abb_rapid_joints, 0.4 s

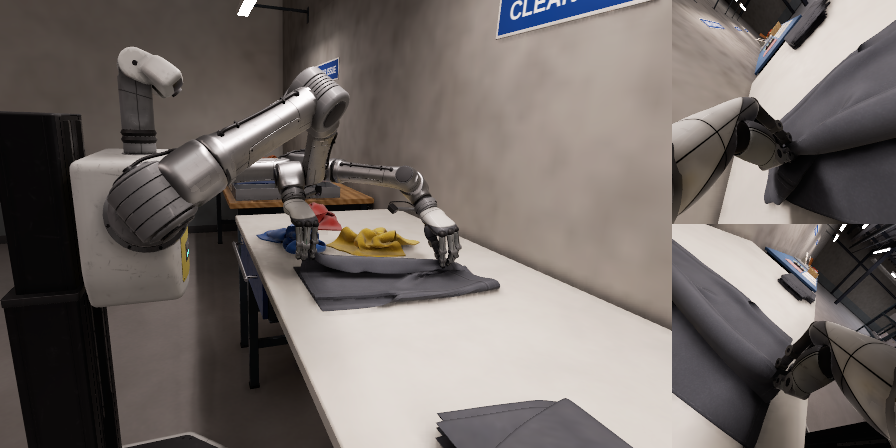R joints 126 9 -111 88 -56 96 -9, 429 56 887, 1 -13 -99, 4 -99 13, 0, tips 16 38 134, 26 53 135, 2 52 136, -11 51 131. L joints 87 31 -74 64 117 -48 -52, 787 -34 867, 20 -15 -97, -3 99 -16, 0, tips 17 -42 135, 26 -56 136, 7 -53 136, -11 -51 132. Torso joints 573. Base. Camera 146 -919 1227, 33 91 -24, 94 -34 3
T_ROB_R: MoveAbsJ [125.8,8.7,-111.2,87.7,-56.3,96.1,-9.2], vmax, fine, tool0;
T_ROB_R: g_MoveTo 0.0;
T_ROB_R: Set_thumb [16.5,38.3,134.5];
T_ROB_R: Set_index [26.4,53.2,135.4];
T_ROB_R: Set_middle [2.4,52.5,136.1];
T_ROB_R: Set_ring [-11.3,50.5,131.2];
T_ROB_L: MoveAbsJ [86.5,30.9,-73.7,63.6,117.2,-47.9,-52.2], vmax, fine, tool0;
T_ROB_L: g_MoveTo 0.0;
T_ROB_L: Set_thumb [17.1,-42.5,135.0];
T_ROB_L: Set_index [26.4,-56.1,136.1];
T_ROB_L: Set_middle [6.5,-53.2,136.2];
T_ROB_L: Set_ring [-11.0,-50.8,131.6];
Set_torso [573.4];
Set_base [0.0,0.0,0.0];

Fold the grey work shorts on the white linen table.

T_ROB_R: MoveAbsJ [122.3,5.1,-111.9,84.9,-57.9,95.6,-7.5], vmax, fine, tool0;
T_ROB_R: Set_thumb [20.2,70.4,120.7];
T_ROB_R: Set_index [19.9,36.0,127.7];
T_ROB_R: Set_middle [5.2,41.7,130.3];
T_ROB_R: Set_ring [-11.1,51.6,131.6];
T_ROB_L: MoveAbsJ [84.6,30.1,-72.1,62.0,117.6,-48.7,-56.1], vmax, fine, tool0;
T_ROB_L: Set_thumb [19.0,-59.0,129.1];
T_ROB_L: Set_index [23.5,-46.8,132.7];
T_ROB_L: Set_middle [5.6,-47.5,133.4];
T_ROB_L: Set_ring [-11.0,-51.0,131.7];
Set_base [0.0,0.2,0.0];
